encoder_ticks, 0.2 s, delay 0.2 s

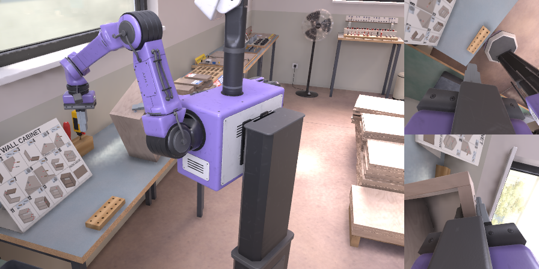R joints 74 52 89 106 -20 19 157, 634 -75 1089, 77 62 -16, -13 39 91, 22. L joints 168 1 -5 108 20 -71 -27, 460 278 1171, 0 0 -100, -67 -74 0, 0. Torso joints 828. Base. Camera -581 837 1663, 61 -68 -42, -74 -67 1
2889,2640,3065,3255,1824,2260,3838,22,3964,2062,1993,3281,2271,1244,1736,0,828,0,0,2048

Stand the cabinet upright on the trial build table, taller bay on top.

2684,2681,3308,3206,1880,2103,3881,0,3965,2064,1990,3281,2269,1245,1733,0,827,0,0,2048
